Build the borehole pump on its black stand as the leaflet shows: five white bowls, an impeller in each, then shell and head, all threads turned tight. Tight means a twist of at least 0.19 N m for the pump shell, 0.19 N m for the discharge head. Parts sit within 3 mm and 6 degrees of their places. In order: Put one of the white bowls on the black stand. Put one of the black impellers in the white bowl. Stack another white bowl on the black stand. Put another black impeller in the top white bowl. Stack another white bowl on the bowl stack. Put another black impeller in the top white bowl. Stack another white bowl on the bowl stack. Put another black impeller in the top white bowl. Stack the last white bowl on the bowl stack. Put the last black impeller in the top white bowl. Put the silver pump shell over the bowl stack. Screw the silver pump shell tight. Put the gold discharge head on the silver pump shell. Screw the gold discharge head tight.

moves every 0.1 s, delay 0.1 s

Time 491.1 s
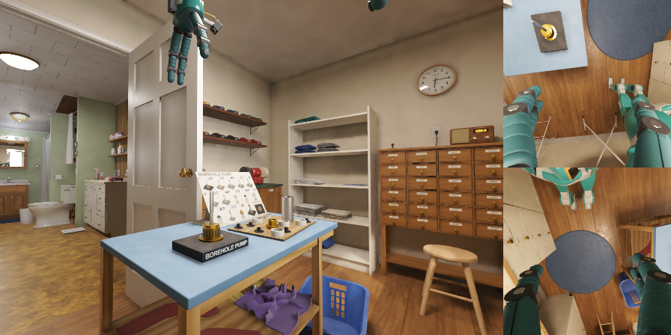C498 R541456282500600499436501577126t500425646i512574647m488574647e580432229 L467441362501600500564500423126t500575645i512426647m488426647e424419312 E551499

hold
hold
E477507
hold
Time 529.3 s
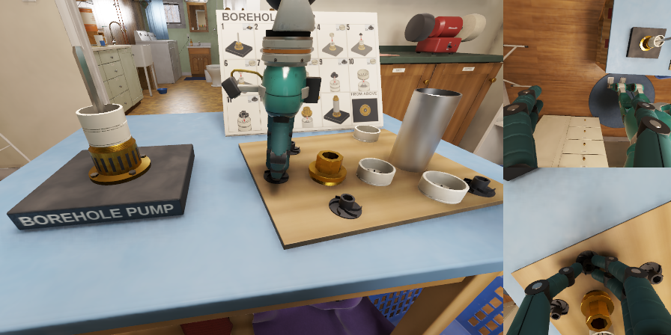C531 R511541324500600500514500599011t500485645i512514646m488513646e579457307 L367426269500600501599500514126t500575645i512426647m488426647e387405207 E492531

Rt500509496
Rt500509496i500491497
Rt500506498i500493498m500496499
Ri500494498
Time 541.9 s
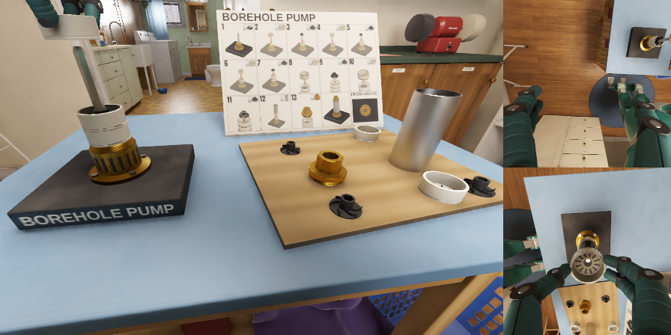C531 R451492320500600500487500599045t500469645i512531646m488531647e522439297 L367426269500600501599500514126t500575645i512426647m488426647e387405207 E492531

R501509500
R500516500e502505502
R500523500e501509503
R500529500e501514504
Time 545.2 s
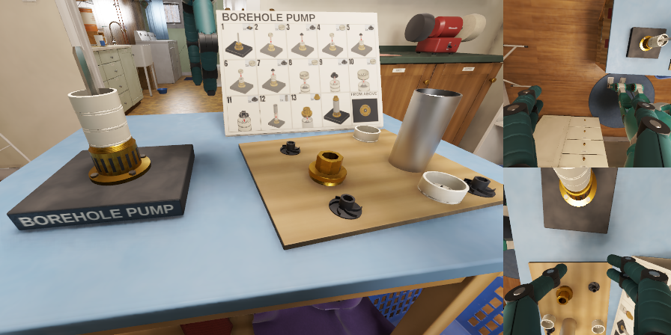C531 R490513336500600500469500595058t500462645i512537646m488537647e562447308 L367426269500600501599500514126t500575645i512426647m488426647e387405207 E492531

R551525520500492500500
R550525520500493500500
R546523519500493500500t500504500i500496500m500496500
R535518514500494499500t500512500i500488500m500488500
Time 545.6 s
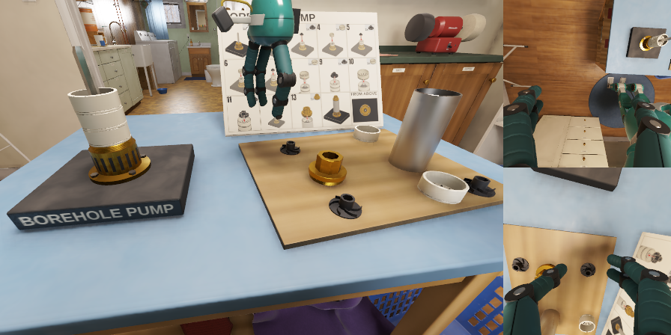C531 R513524345500600500458500591058t500462645i512537646m488537647e578453307 L367426269500600501599500514126t500575645i512426647m488426647e387405207 E492531

R523511510500495499500t500512500m500488500
R511505505500497500500t500512500i500488500m500488500
Rt500503499i500497499m500497499
Rt500503500i500497500m500497500
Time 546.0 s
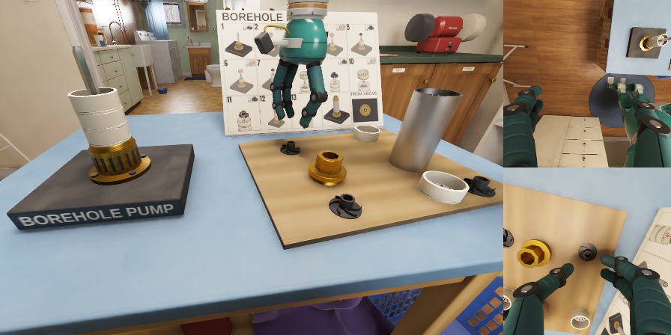C531 R522528349500600500452500588033t500474646i512525647m488525647e581455306 L367426269500600501599500514126t500575645i512426647m488426647e387405207 E492531

Rt500503499i500498499m500497499
Rt500507498i500495499m500494499
Rt500501500i500499500m500499500
R500503499500501500500t500501501i500499501m500498501
R500509499500503500500t500499501i500500501m500499500e499501500
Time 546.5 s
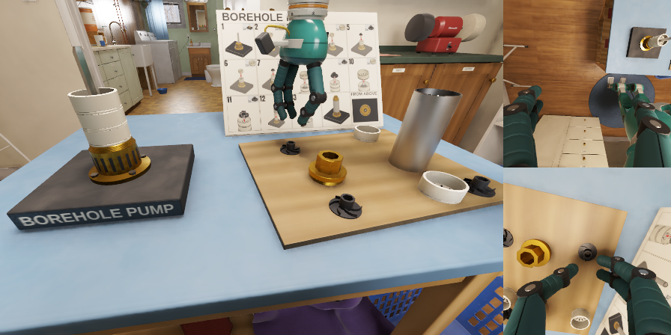C531 R522528349500600500453500588025t500479644i512522646m488521646e581455306 L367426269500600501599500514126t500575645i512426647m488426647e387405207 E492531

R499517499500504500500t500505499i500496499m500496499e497505501
R499525499500504500500t500501500i500499500m500499500e497511501
R500527498500503500500t500504499i500497499m500496499
R500519500t500499501i500500501m500501501
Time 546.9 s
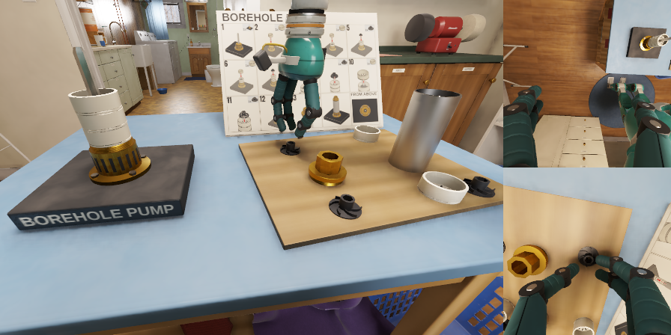C531 R521538348500600500458500591022t500480645i512520646m488519646e580460307 L367426269500600501599500514126t500575645i512426647m488426647e387405207 E492531

R500511500t500502500i500499500m500499500
Rt500501501i500498501m500498501
R500501500t500504500i500496500m500496500
Ri500496500m500495500
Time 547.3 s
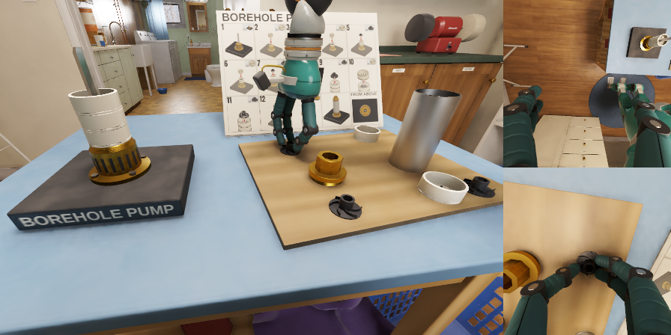C531 R521541348500600500458500591019t500482645i512519647m488518647e580461307 L367426269500600501599500514126t500575645i512426647m488426647e387405207 E492531

Rt500504500i500495500m500495500
Rt500504500i500495500m500496500
Ri500495500
Rt500502499i500499499m500498499
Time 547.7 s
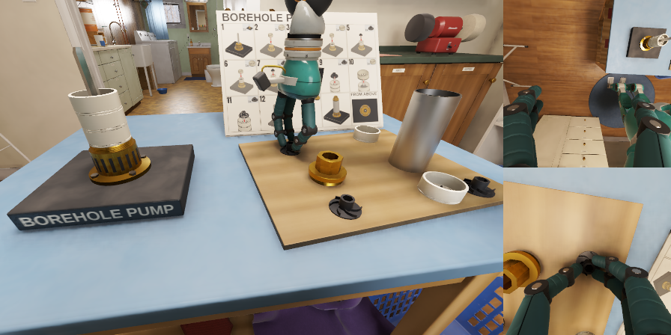C531 R521541348500600500458500591011t500485646i512514647m488513647e580461307 L367426269500600501599500514126t500575645i512426647m488426647e387405207 E492531

Rt500505498i500497498m500495498
Rt500508496i500495497m500493497
hold
Rt500509496i500494498m500493497
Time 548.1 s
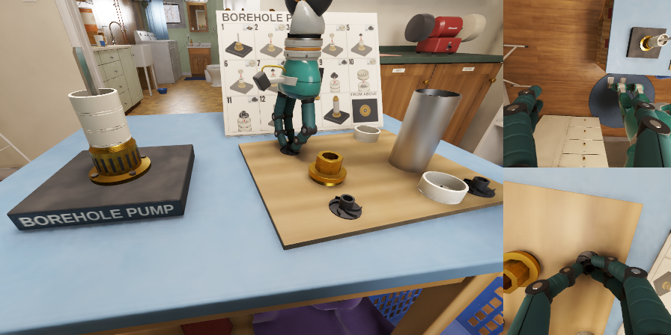C531 R521541348500600500458500591009t500486645i512514646m488512646e580461307 L367426269500600501599500514126t500575645i512426647m488426647e387405207 E492531

Rt500508497i500493498
Rt500508497
Rm500493498
R499495499t500509497
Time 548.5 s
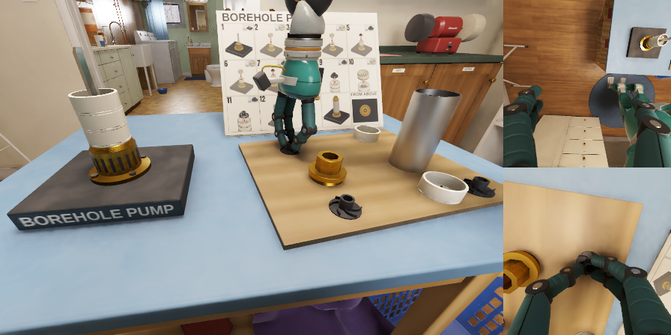C531 R521541348500600500458500591009t500487644i512513646m488512646e580461307 L367426269500600501599500514126t500575645i512426647m488426647e387405207 E492531

R496487498
R487477495500501500500
R474468490500502500500
R464463485500503500500e479480504
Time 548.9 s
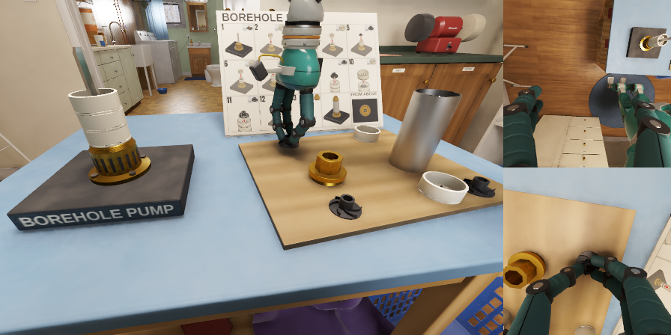C531 R517534346500600500459500591009t500487645i512514646m488512646e577457307 L367426269500600501599500514126t500575645i512426647m488426647e387405207 E492531

R458464482499505500500e472479504
R455466481499506500500
R454467481500506500500
R454468481500506500500
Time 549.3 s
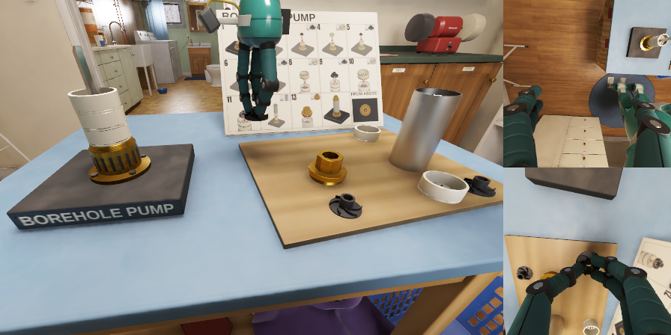C531 R496516337500600500467500594008t500487645i512514646m488512646e564448308 L367426269500600501599500514126t500575645i512426647m488426647e387405208 E492531

R453469480500507500500
R453468480500507500500e460481494
R454468481500506500500
R454469481500506500500
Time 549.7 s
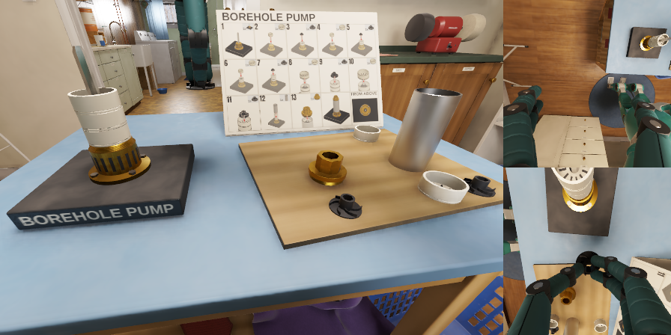C531 R478503330500600500476500597008t500487645i512514646m488512646e546441306 L367426269500600501599500514126t500575645i512426647m488426647e387405207 E492531

R456471481500506500500
R463475485500505500500
R474482489500504500500
R485490494500503500500
